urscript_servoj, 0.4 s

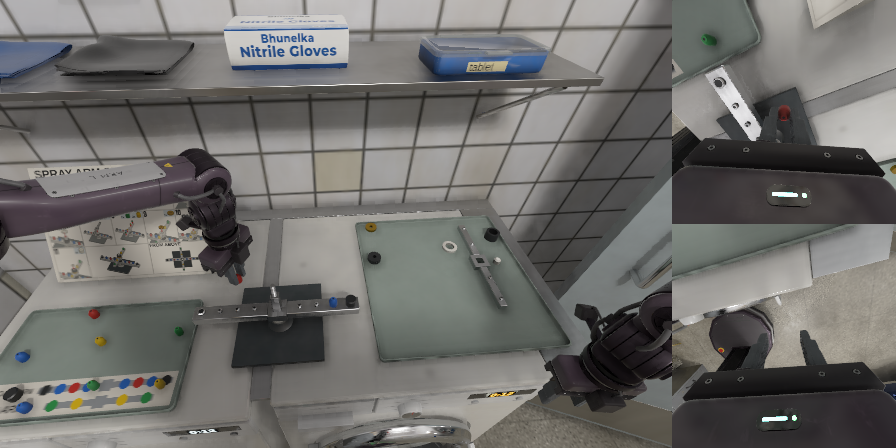R joints 103 80 -125 115 -68 -7 -60, 369 -369 80, 0 0 -100, 4 -100 0, 46. L joints 96 44 -113 81 -71 7 21, 546 289 105, 0 0 -100, 96 -29 0, 17. Torso joints 814. Base. Camera 143 13 680, 72 8 -69, 11 -99 0
servoj([1.8007, 1.4030, -2.1822, 2.0079, -1.1948, -0.1285, -1.0464]) # right
rq_move(149) # right
servoj([1.6738, 0.7629, -1.9800, 1.4187, -1.2427, 0.1136, 0.3673]) # left
rq_move(216) # left
set_torso([0.814])
set_base([0.000, 0.000, 0.0000])

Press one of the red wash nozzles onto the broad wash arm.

servoj([1.8071, 1.4073, -2.1786, 2.0140, -1.2044, -0.1269, -1.0435]) # right
servoj([1.7117, 0.5403, -1.9797, 1.3997, -1.2578, 0.1676, 0.7718]) # left
rq_move(255) # left
set_torso([0.811])
set_base([0.000, 0.000, 0.0004])
